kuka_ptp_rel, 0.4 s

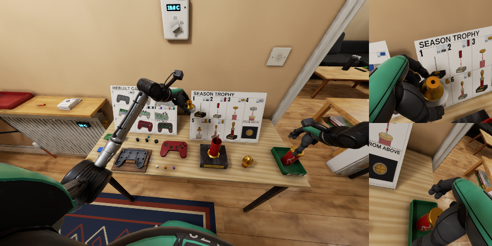R joints 71 76 -85 101 56 -45 56, 523 -375 176, 2 12 -99, 97 -25 -1, 88, tips 15 -5 124, 24 98 125, 7 98 125, -10 40 66, -22 39 60. L joints 29 23 -16 108 38 -76 47, 548 105 281, 7 -58 -81, -99 -13 0, 34, tips 15 -13 124, 15 -79 125, 6 -45 63, -10 -43 56, -22 -42 51. Torso joints 342. Base. Camera 98 19 627, 70 17 -70, 23 -97 -1

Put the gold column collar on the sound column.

R: PTP_REL {A1 -0.31, A2 -0.64, A3 0.78, A4 -3.61, A5 -3.44, A6 -4.74, A7 2.67}
R: GRIP(87.7)
L: PTP_REL {A1 -0.03, A2 0.02, A3 0.02, A4 0.07, A5 0.00, A6 -0.01, A7 0.02}
L: GRIP(18.7)
